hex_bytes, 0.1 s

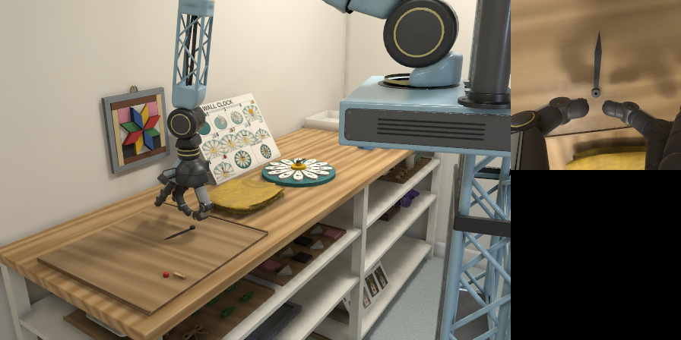R -196 536 1200, -2 100 2, -70 -3 71, 17, tips 0 -22 158, 30 125 157, 0 19 160, -30 122 159. Base. Camera 583, -1 32 95, 100 3 0

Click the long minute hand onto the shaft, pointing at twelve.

804801844800800800E29800800800800800800800800800800800800800800800
